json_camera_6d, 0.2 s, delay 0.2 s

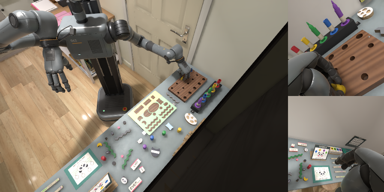R -331 -77 653, 3 53 85, 8 85 -53, 96, tips 17 -13 122, 29 106 123, 6 107 125, -18 107 121. L 298 -144 1166, 3 53 85, -74 -56 38, 12, tips 17 -33 123, 25 -62 124, 6 -62 124, -13 -40 65. Base. Camera 967, -3 -53 -85
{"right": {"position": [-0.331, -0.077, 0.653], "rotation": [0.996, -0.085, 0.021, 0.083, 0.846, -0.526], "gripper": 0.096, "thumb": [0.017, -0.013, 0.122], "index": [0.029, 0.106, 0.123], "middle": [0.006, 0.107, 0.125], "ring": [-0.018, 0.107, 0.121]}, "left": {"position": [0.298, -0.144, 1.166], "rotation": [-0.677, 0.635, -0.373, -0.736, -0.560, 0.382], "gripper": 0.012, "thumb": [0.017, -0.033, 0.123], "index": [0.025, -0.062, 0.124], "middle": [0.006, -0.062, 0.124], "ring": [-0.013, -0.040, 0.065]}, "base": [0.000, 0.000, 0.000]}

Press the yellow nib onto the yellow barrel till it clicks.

{"right": {"position": [-0.330, -0.077, 0.653], "rotation": [0.996, -0.085, 0.021, 0.083, 0.846, -0.526], "gripper": 0.096, "thumb": [0.017, -0.013, 0.122], "index": [0.029, 0.106, 0.124], "middle": [0.006, 0.107, 0.125], "ring": [-0.018, 0.107, 0.121]}, "left": {"position": [0.297, -0.144, 1.165], "rotation": [-0.676, 0.635, -0.373, -0.736, -0.559, 0.382], "gripper": 0.016, "thumb": [0.017, -0.030, 0.124], "index": [0.025, -0.063, 0.125], "middle": [0.006, -0.063, 0.125], "ring": [-0.013, -0.040, 0.067]}, "base": [0.000, 0.000, 0.000]}
